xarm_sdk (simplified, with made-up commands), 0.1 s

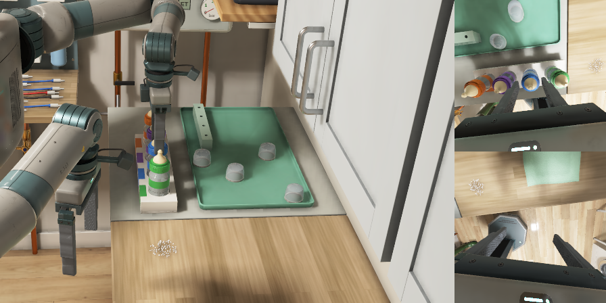R 375 -281 183, 0 0 -100, 0 -100 0, 128. L 421 232 128, 1 0 -100, 29 -96 1, 61. Base. Camera 716 -1343 1052, -6 86 -51, 99 12 8
right.set_servo_cartesian([375.3, -281.4, 183.3, -180.0, 0.1, -0.1])
right.set_gripper_position(850)
left.set_servo_cartesian([420.9, 232.4, 128.3, 179.7, -0.6, 17.1])
left.set_gripper_position(406)
base.move(0.0, 0.0, 0.0)

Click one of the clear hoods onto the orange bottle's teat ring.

right.set_servo_cartesian([375.0, -281.4, 182.9, -180.0, 0.2, 0.0])
left.set_servo_cartesian([441.7, 247.8, 152.1, 179.7, -0.1, 17.1])
base.move(-0.1, -0.2, 0.0)
